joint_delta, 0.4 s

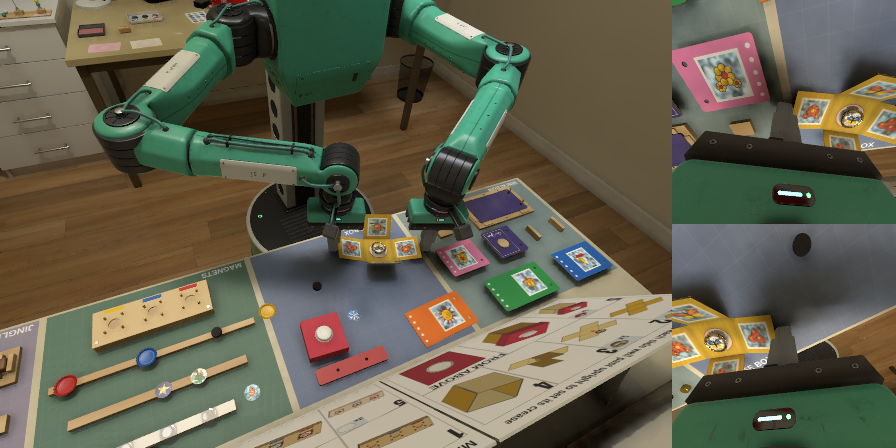R joints 82 47 -87 104 84 -89 83, 579 -236 22, 0 -1 -100, -45 -90 1, 0. L joints 90 4 -97 65 -88 83 -146, 671 -54 22, 0 1 -100, -45 -89 -1, 0. Torso joints 522. Base. Camera 995 -496 624, -57 36 -74, 49 87 5

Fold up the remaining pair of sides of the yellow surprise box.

R494502498501494505499501 L495501498500497495499500 B500500500
